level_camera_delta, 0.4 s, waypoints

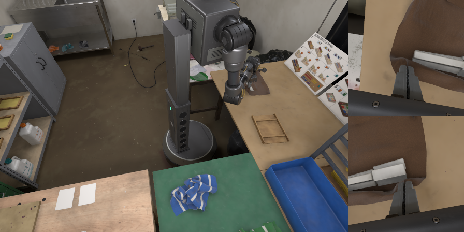R 531 959 1069, 16 99 3, 13 1 -99, 2. L 503 965 1267, 19 98 3, 12 1 -99, 2. Base. Camera 1864, -3 77 63, 100 4 0

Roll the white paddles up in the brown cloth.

R520505505497500524499 L516502500497500523498 B500500500
